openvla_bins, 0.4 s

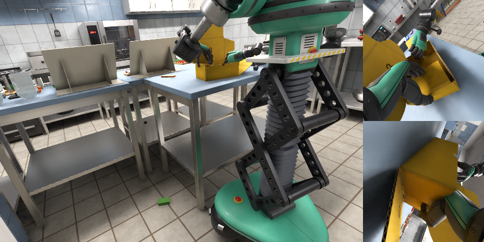R 308 -380 1268, -19 -3 98, -95 25 -17, 0, tips 17 37 106, 19 51 109, 7 45 62, -10 43 56, -22 42 51. L 144 -355 1172, 15 89 43, -92 29 -28, 68, tips 15 -5 125, 21 -89 126, 4 -87 125, -12 -89 121, -28 -90 109. Base. Camera 1117, -9 -91 -40

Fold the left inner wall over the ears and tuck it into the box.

128 128 128 128 128 128 0 128 128 128 128 128 128 128 128 128 128 128 128 128 128 128 128 136 131 124 125 135 183 128 128 128 128 128 128 129 127 128 128 128 128 128 128 128 128 128 128
